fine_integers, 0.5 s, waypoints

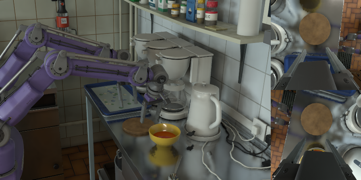R 602 -142 921, -4 25 -97, 99 17 0, 70. L 569 48 921, 4 -26 -96, -99 -17 0, 70. Camera 36 -1442 1636, 33 87 -38, 94 -35 1
60241,-14175,92054,-18882,-22464,-2508,7000,56889,4815,92068,22618,-19000,2997,7000

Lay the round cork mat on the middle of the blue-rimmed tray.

60139,-13493,85769,-18873,-22466,-2501,7000,57003,4067,85709,22641,-18981,2990,7000
